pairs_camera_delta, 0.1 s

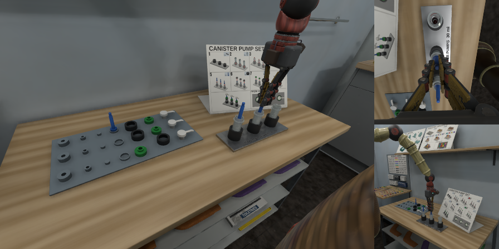R 269 -88 589, -6 82 57, 49 52 -70, 10. Base. Camera 397, 6 -82 -57

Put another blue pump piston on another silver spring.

position x=+0 y=+0 z=+0 rotation rx=+0.1 ry=+0.0 rz=+0.0 grip=+15 | base forward=+0 left=+0 turn_left=+0.0
